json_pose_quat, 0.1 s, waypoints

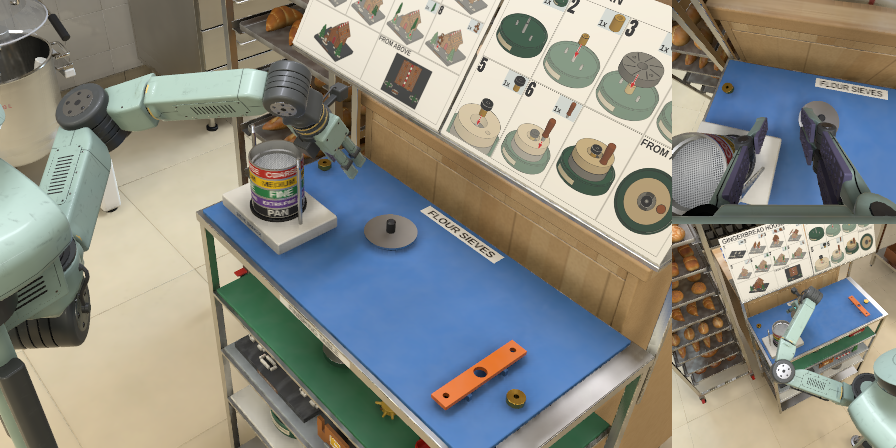R 793 -90 171, 57 1 -82, 0 -100 -2, 42. Camera -110 -838 962, 59 50 -63, 65 -76 0
{"arm": {"position": [0.793, -0.090, 0.171], "rotation": [0.008, -0.955, 0.001, -0.297], "gripper": 0.042}}

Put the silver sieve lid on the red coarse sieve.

{"arm": {"position": [0.809, -0.148, 0.116], "rotation": [-0.027, -0.949, 0.093, -0.300]}}
